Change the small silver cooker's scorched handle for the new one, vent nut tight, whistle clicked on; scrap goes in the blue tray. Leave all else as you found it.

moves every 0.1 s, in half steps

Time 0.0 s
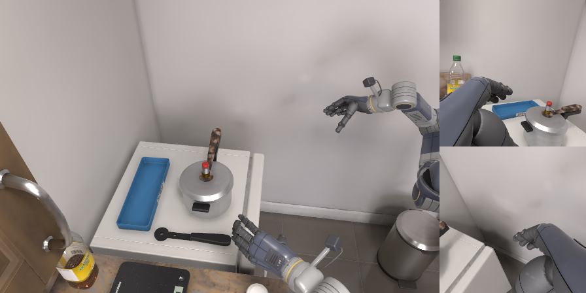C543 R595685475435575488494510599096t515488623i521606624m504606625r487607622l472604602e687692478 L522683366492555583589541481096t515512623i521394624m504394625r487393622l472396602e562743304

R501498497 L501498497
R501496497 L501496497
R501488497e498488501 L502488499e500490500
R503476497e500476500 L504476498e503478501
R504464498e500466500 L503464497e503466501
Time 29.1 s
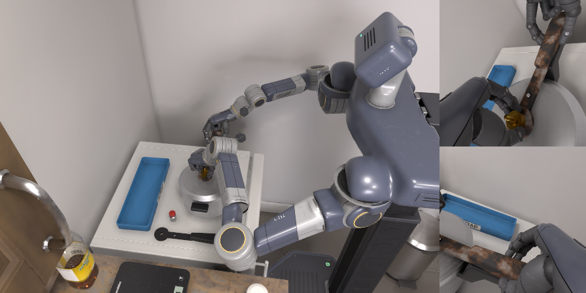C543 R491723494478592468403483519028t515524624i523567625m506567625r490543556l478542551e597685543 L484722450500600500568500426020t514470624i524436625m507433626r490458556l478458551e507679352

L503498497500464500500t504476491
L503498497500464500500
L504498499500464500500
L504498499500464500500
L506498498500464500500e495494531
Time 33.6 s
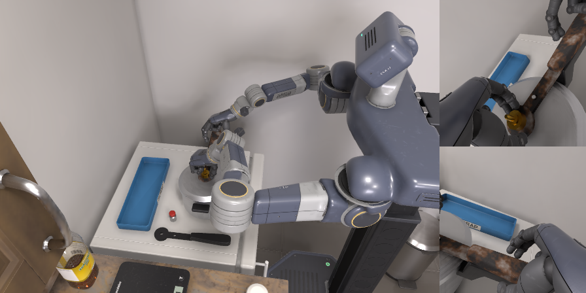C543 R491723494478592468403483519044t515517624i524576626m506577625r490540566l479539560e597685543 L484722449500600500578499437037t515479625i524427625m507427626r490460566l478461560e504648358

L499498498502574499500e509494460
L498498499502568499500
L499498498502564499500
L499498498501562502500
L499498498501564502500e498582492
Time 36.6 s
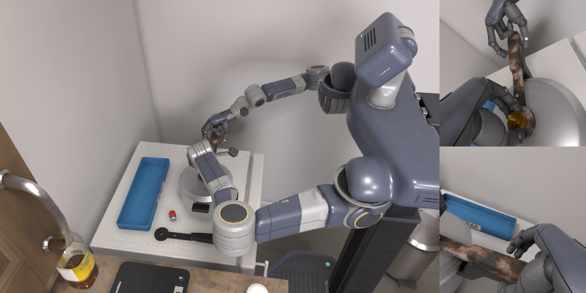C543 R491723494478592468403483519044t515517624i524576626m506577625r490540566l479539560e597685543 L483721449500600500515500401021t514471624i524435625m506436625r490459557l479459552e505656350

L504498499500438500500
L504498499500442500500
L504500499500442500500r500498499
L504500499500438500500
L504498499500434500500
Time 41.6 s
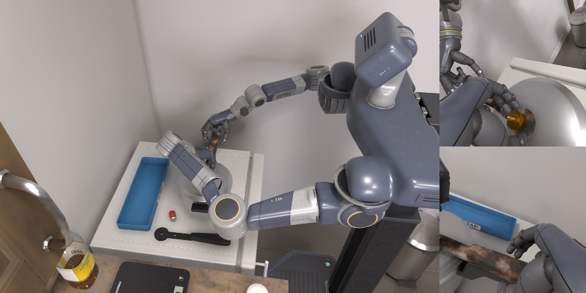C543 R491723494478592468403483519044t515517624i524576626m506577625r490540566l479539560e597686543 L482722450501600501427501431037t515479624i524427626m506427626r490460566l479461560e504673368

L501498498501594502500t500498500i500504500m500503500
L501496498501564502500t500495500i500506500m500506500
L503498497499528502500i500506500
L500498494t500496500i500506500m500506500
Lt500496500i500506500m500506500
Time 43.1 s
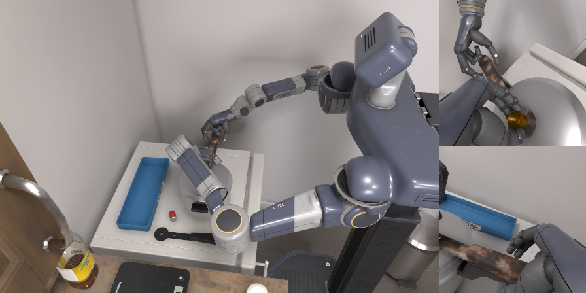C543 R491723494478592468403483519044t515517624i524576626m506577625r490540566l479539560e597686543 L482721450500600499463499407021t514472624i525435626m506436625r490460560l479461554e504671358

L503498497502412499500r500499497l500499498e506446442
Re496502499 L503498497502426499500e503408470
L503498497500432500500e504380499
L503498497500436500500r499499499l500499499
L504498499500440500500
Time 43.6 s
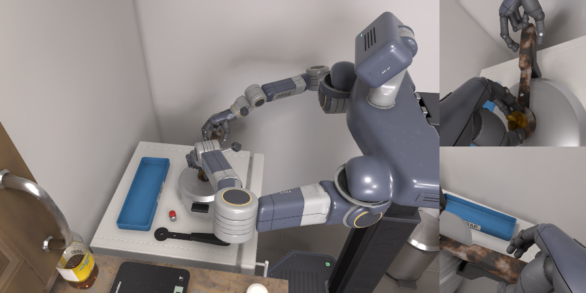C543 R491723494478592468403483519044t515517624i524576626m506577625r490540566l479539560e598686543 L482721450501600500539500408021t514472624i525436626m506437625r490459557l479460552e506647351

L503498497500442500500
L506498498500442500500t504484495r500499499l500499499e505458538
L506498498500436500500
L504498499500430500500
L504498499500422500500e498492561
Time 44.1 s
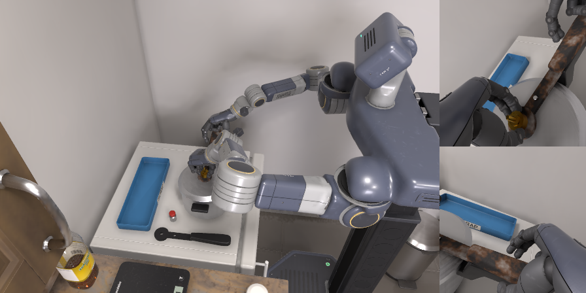C543 R491723494478592468403483519044t515517624i524576626m506577625r490540566l479539560e597686543 L483721450501600500581500441021t514472624i525436626m506437625r490458556l478458551e507636362

L504498501500412500500
L502498501500404500500e500508590
L502498501500400500500
L502498501499400498500t504484496m500506498r500499500e507524594
L502498501499400498500
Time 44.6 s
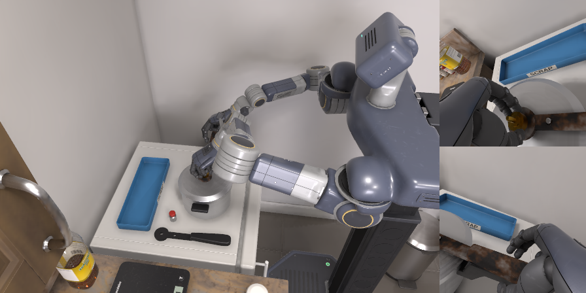C543 R491723494478592468403483519044t515517624i524576626m506577625r490540566l479539560e597686543 L482721450500600501593499536021t514473624i525437626m506437625r490457556l478458551e507639384

L502498501498400499500e515536583
L502498501499400498500t506483495i497510497
L502498501500400500500
L502498501499400498500e524548566
L502498499499420498500
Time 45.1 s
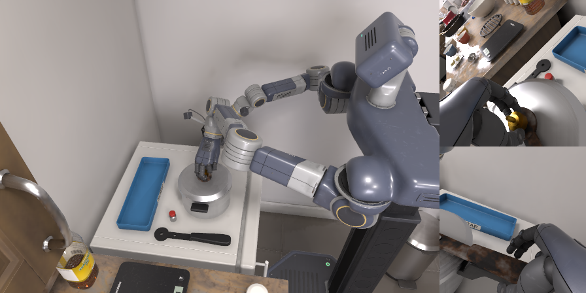C543 R491723494478592468403483519044t515517624i524576626m506577625r490540566l479539560e597686543 L482721450500600500527500596021t514472624i524436626m506437625r490457556l478458551e512650404

L504498499499460498500
L504498499501488498500
L504498499502498499500
hold
hold
Lt502491498i499507498m500504499
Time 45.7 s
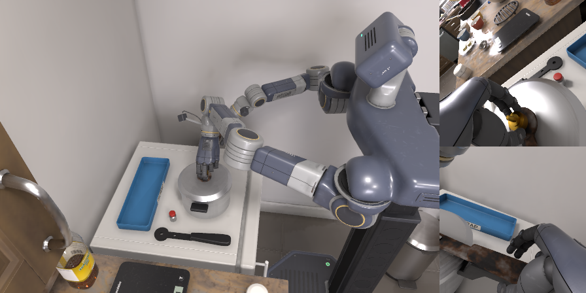C543 R491723494478592468403483519044t515517624i524576626m506577625r490540566l479539560e597686543 L483721450500600500516500599021t515472624i524435626m506437625r490457556l478458551e513653407

L502498499501502498500t500499500i500501500m500501500
Lt500501500i500499500m500499500
L502498499500502500500t500503500i500498500m500497500
Lt500504500i499497500m500496500
L503500497502508499500t500507500i499491499m500492499r500501502l500501501
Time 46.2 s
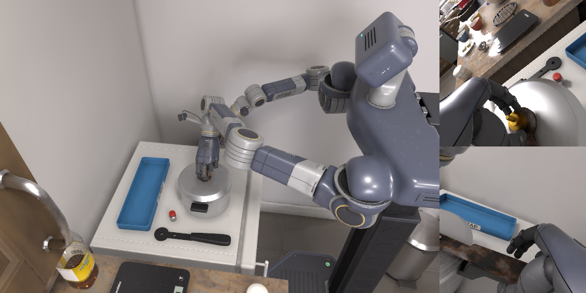C543 R491723494478592468403483519044t515517624i524576626m506577625r490540566l479539560e597686543 L482721450500600500518500598029t515476624i524431626m505432626r490457556l478458551e513653407

L503500497502540499500t500504500i499493499m501492499r500502504l500501504
L503498497500576500500i500497499m501495500r500501503l500501503e485460458
L503498495500594500500m501499500r500501506l501501505
L503498495500598500500m500501500l500500503e484456438
L503500497500598500500i500501500r500501505l500500503
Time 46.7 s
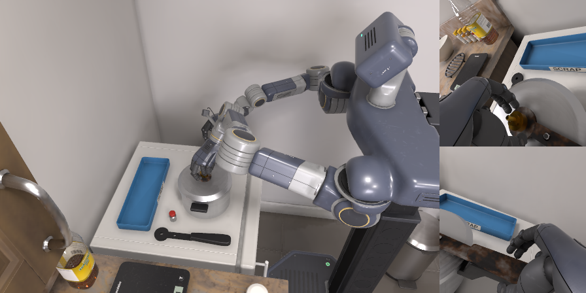C543 R491723494478592468403483519044t515517624i524576626m506577625r490540566l479539560e597686543 L482721450500600500582500557038t515480624i524427625m506427625r490459564l478460557e509643394

L503500497500598500500r500500502e488464424
L503498497502598499500r500500502l500500502
L503498497502598499500e492478411
L503498497502598499500
L501500498501596502500l501501501e498498417
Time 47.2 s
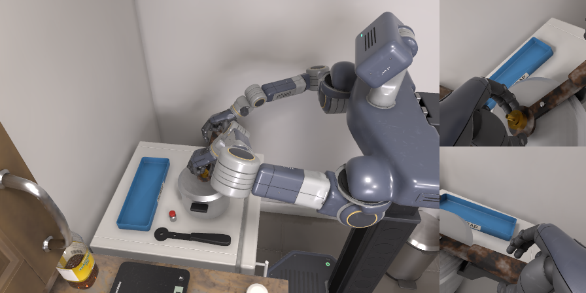C543 R491723494478592468403483519044t515517624i524576626m506577625r490540566l479539560e597686543 L483721450501600500597499476037t515480624i524427625m506427625r490460566l478460559e507636371

L501500498502586501500
L501498498502576499500e505496448
L499498498500568500500
L498498501500562500500
L500498500502558499500
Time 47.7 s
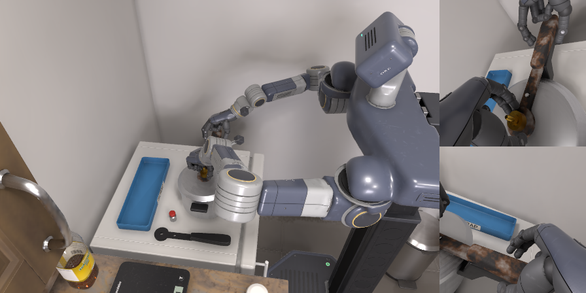C543 R491723494477592468403483519044t515517624i524576626m506577625r490540566l479539560e598686543 L483721450501600500552499415037t515480624i524427625m506427625r490460566l479461560e507638357

L499498498502558501500e489580457
L501500498501562502500e489616464
Re497494503 L501500498500568500500e493636483
L501500496500572500500e498626509
L501500496501582502500e498594542
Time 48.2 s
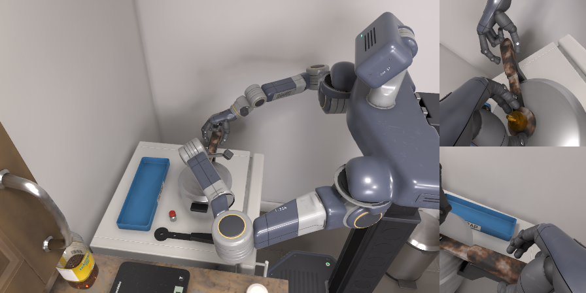C543 R491723494477592468403483519044t515517624i524576626m506577625r490540566l479539560e597685544 L482721450501600501499501400037t515480624i524427625m506427625r490460566l479461560e505667351

L501502498499594502500
L502500499499600502500
L502498501501600502500
L502500499500598500500e499468621
L501498498500592500500t500497500i500503500m500503500
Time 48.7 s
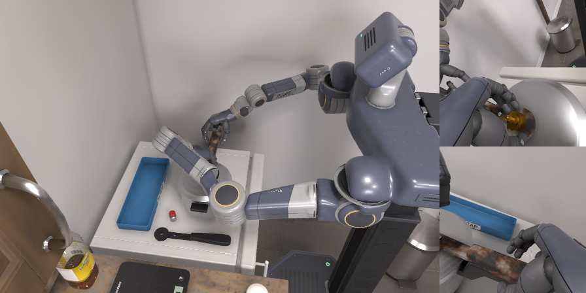C543 R491723494478592468403483519044t515517624i524576626m506577625r490540566l479539560e597685543 L482722450501600500420501440037t515480624i524427625m506427625r490460566l479461560e504671376

L499494498501560502500t500496500i500504500m500505500
L501498498499524502500t500496500i500504500
L500498494499506502500t500496500i500504500m500505500
Lt500497500i500504500m500505500
Lt500496500i500505500m500505500
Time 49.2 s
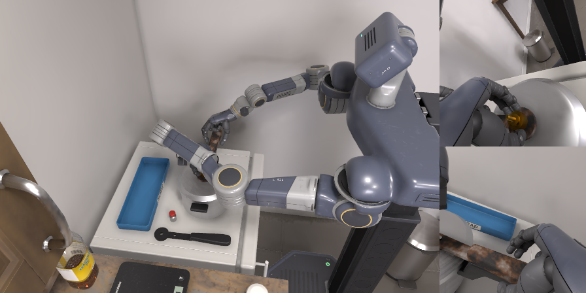C543 R491723494478592468403483519044t515517624i524576626m506577625r490540566l479539560e597685543 L482721450501600501406501465025t515474624i524433625m506434625r490460566l479461560e505668388

Lt500496500i501500500m500499500
Lt500498499i500501499m500502499
L501500498500494500500t501492498i499504499m500505498r500500498l500500498
L503500495500462500500t501489497i499507498m500507497r500500497
L503500495501424502500m500506498l501500497e485518394
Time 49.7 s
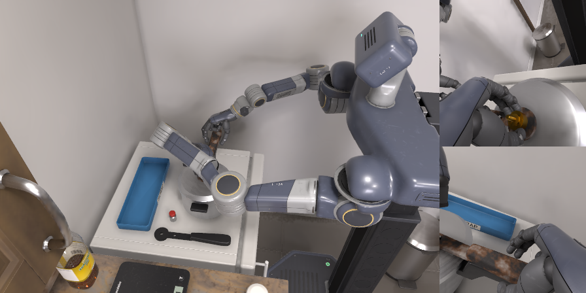C543 R491723494478592468403483519044t515517624i524576626m506577625r490540566l479539560e597685543 L482721450500600500411500453023t515473624i524435625m506435625r490460564l479461558e504669382

L501498496500404500500t501488497m500506498r500500497
L501498496502400499500t501486497i499506499m499507498r500500497l501499497e502508387
L501498498502402499500t502485496i498507498m499508497r500500497
L503498497500404500500r500500497l500500498e509480420
L502498499500414500500t502487496r500500497l500500498e506444444
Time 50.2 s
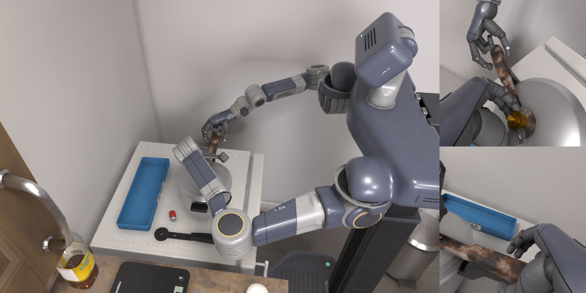C543 R491723494478592468403483519044t515517624i524576626m506577625r490540566l479539560e597685544 L482721450500600500491500400022t515472624i523435625m506435625r491460560l479460554e505669354

Re496500499 L502498499502426499500t502486496l500500498e502404472
L502498499502432499500t502490497i499505499m500506498r499499498l500499498e504386499
L501498498502436499500
L502498499500440500500r500499499l500499499
L504498499500440500500t501490498r500499499l500499499
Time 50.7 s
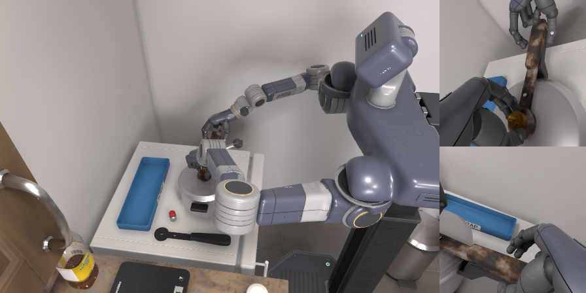C543 R491723494478592468403483519044t515517624i524576626m506577625r490540566l479539560e597685543 L482721450500600500550500414022t515472624i523435625m506435625r490459557l479459552e506643353

L504500499499438498500
L504498499501434498500t501489497r500499499
L502498499502430499500t502487497i500506499r500499499
L502500499500420500500t502485496i499507498m500507497e498494563
L502498499500408500500m500508497r499499500
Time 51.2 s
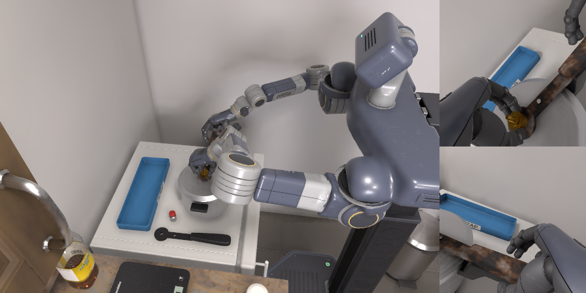C543 R491723494478592468403483519044t515517624i524576626m506577625r490540566l479539560e597685544 L482721450500600501594500465022t515472624i524436625m506435625r490458556l478458551e507636367

L502498499500402500500e502506589
L502498499499400498500
L502498499499398498500e508524589
L502498499500398500500
L502498499500400500500
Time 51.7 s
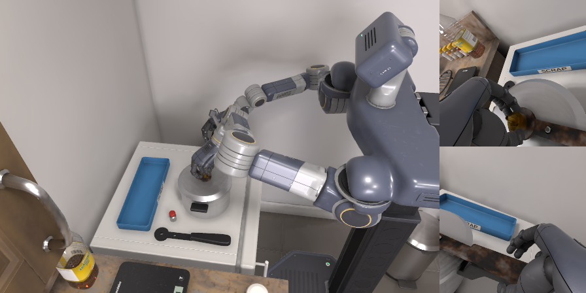C543 R491723494478592468403483519044t515517624i524576626m506577625r490540566l479539560e597685543 L482721450500600501588500548022t514472624i523436625m506435625r490457556l478458551e508641390

L502498499499400498500e518542574
L502498499499400498500
L502498499499400498500
L502500499501426498500
L504500499501468498500
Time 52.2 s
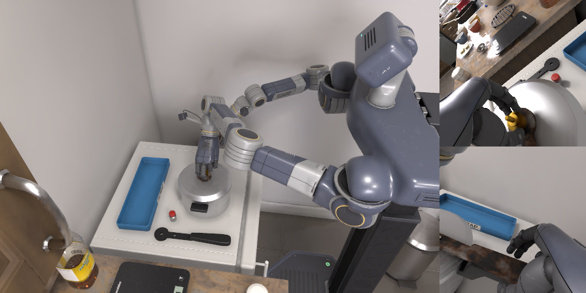C543 R491723494478592468403483519044t515517624i524576626m506577625r490540566l479539560e597685543 L482721450500600500517500598021t514472624i523436625m506434625r490457556l478458551e513652406

L503500497501492498500
hold
Lt503488497i500505499m500507498
Lt501494499i500502500m500503499
L502498499500502500500t499500500i499500500m499500500
Lt500502500i499499500m500499500
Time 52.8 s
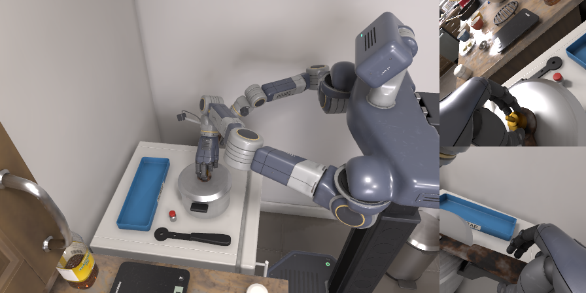C543 R491723494478592468403483519044t515517624i524576626m506577625r490540566l479539560e597685543 L482721450500600500517500599023t514472624i524435625m506434626r490457556l478458551e513653407

L502500499502502499500t500503500i500497500m500498500
L503500497t500504500i500497500m500497500
Lt500505500i500495500m500495500r500501502l500501502
L503498497500526500500t501504500r501503504l500501503e497482489
L501498498500564500500i500497500m501497500r500502506l501503504
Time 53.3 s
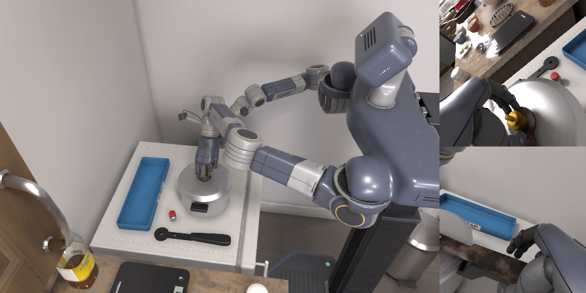C543 R491723494478592468403483519044t515517624i524576626m506577625r490540566l479539560e597685543 L482721451501600501520499598033t514477624i523430625m506429626r490458557l478459552e513651406

L501498496501588502500r500501503l501501505e483454449
L503498495501596502500r500500502
L503498495500598500500r500500502l500500503
L503498497500598500500e486464427
L504498499500598500500r500500502l500500502
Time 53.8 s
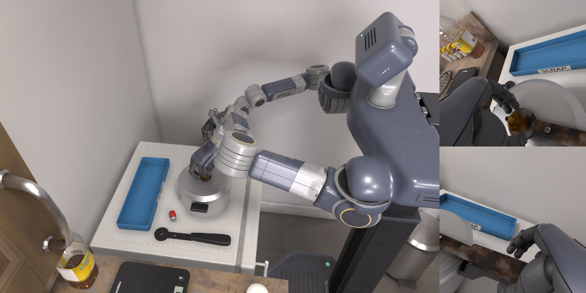C543 R491723494478592468403483519044t515517624i524576626m506577625r490540566l479539560e597685543 L482721450500600500588500548037t515479624i523428625m506427626r490460563l479461558e508640388

L503500497500598500500r500500502e491474415
L503500497502598499500r500500502
L503500497502598499500e498488411
L501498498502590499500
L501498498502580499500e504496438
